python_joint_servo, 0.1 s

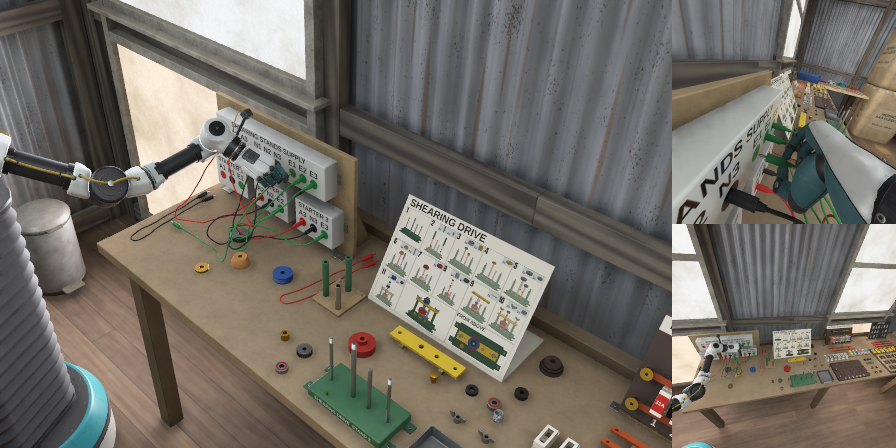R joints 36 50 53 -13 -71 99, 425 -806 225, 32 -41 -86, -43 -87 26, 1, tips 18 35 106, 18 58 107, 6 45 63, -10 43 56, -22 42 50. Torso joints 397. Base. Camera -1045 -1499 1271, 76 28 -59, 34 -94 0
arm.servo_j([0.625, 0.880, 0.920, -0.229, -1.244, 1.735])
arm.gripper.move(0.001)
arm.move_thumb(0.018, 0.035, 0.106)
arm.move_index(0.018, 0.058, 0.107)
arm.move_middle(0.006, 0.045, 0.063)
arm.move_ring(-0.010, 0.043, 0.056)
arm.move_little(-0.022, 0.042, 0.050)
torso.move(0.397)
base.move(0.000, 0.000, 0.000)

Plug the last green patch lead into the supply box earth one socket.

arm.servo_j([0.583, 0.899, 0.953, -0.198, -1.218, 1.759])
arm.gripper.move(0.000)
arm.move_thumb(0.018, 0.040, 0.104)
arm.move_index(0.019, 0.053, 0.104)
